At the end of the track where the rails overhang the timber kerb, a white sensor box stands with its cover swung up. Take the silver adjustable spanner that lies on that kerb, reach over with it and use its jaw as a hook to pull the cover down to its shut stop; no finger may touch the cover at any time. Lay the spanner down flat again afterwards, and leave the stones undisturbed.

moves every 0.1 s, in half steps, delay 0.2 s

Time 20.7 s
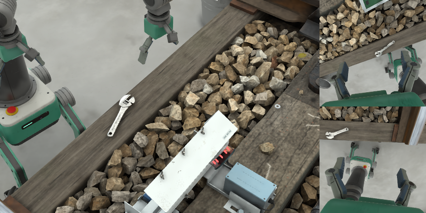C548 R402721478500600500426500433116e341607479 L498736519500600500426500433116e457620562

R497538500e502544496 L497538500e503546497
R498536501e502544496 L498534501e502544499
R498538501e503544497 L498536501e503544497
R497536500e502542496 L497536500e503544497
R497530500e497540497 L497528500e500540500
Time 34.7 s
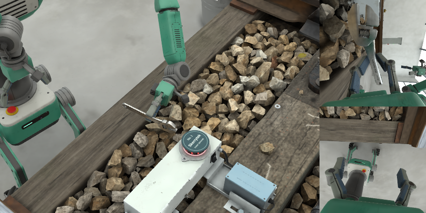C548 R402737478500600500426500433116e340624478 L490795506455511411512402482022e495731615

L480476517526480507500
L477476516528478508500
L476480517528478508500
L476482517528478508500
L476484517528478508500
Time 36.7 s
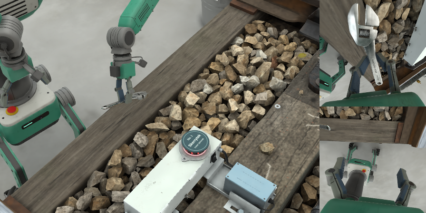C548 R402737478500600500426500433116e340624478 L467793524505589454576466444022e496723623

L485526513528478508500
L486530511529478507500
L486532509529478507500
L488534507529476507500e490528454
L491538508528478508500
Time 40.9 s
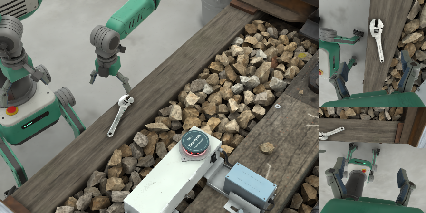C548 R402737478500600500426500433116e340624478 L456786533500600500595500469116e498722605

hold
hold
hold
hold
hold
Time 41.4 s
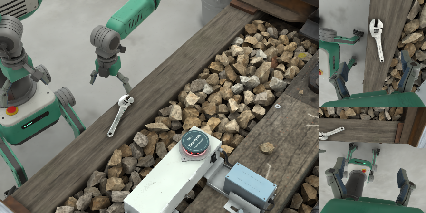C548 R402737478500600500426500433116e340624478 L456786533500600500595500469116e498722605

done
